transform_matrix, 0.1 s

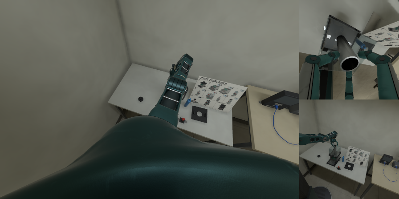R 563 -310 319, -15 -25 -96, -53 -80 29, 57, tips 0 -37 151, 31 18 152, -32 19 153. Base. Camera 94 -9 992, 47 -7 -88, -15 -99 0
matrix: 0.833 -0.533 -0.150 0.563 -0.553 -0.796 -0.245 -0.310 0.011 0.287 -0.958 0.319; gripper: 0.057; thumb: 0.000 -0.037 0.151; index: 0.031 0.018 0.152; middle: -0.032 0.019 0.153
base: 0.000 0.000 0.000

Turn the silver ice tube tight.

matrix: 0.998 -0.055 -0.005 0.562 -0.054 -0.956 -0.287 -0.310 0.011 0.287 -0.958 0.319; gripper: 0.058; thumb: 0.000 -0.038 0.152; index: 0.032 0.019 0.152; middle: -0.033 0.019 0.152
